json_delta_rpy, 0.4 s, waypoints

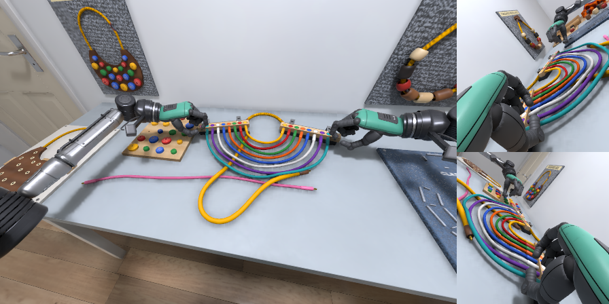R 628 -212 54, 18 53 -83, 23 80 56, 6, tips 17 32 107, 18 62 108, 7 43 74, -10 40 66, -22 39 59. L 635 194 55, 18 -54 -82, -25 79 -57, 6, tips 18 -32 107, 18 -63 108, 6 -44 74, -10 -40 66, -21 -39 60. Base. Head 10 27. Camera 218 16 377, 70 16 -69, 17 -98 -5

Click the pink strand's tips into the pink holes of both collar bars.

{"right": {"position": {"x": -1.4, "y": 7.9, "z": 2.0}, "rotation": {"roll": -1.0, "pitch": 1.9, "yaw": -6.0}, "grip": 0.16, "thumb": {"thumb_x": 0.0, "thumb_y": -5.8, "thumb_z": 0.1}, "index": {"index_x": -1.0, "index_y": 6.0, "index_z": 0.0}, "middle": {"middle_x": 0.0, "middle_y": 0.2, "middle_z": 0.3}, "ring": {"ring_x": 0.0, "ring_y": 0.0, "ring_z": 0.1}, "little": {"little_x": 0.2, "little_y": 0.1, "little_z": -0.7}}, "left": {"position": {"x": -4.2, "y": 24.6, "z": 0.0}, "rotation": {"roll": 1.8, "pitch": 3.0, "yaw": 8.0}, "grip": 0.17, "thumb": {"thumb_x": -0.2, "thumb_y": 6.3, "thumb_z": -0.8}, "index": {"index_x": -1.0, "index_y": -6.0, "index_z": -1.0}, "middle": {"middle_x": -0.1, "middle_y": -0.4, "middle_z": -0.9}, "ring": {"ring_x": -0.1, "ring_y": 0.0, "ring_z": -0.1}, "little": {"little_x": 0.5, "little_y": 0.0, "little_z": -0.1}}, "base": {"forward": -0.4, "left": -0.1, "turn_left": 0.0}, "head": {"pan": 0.1, "tilt": 0.0}}
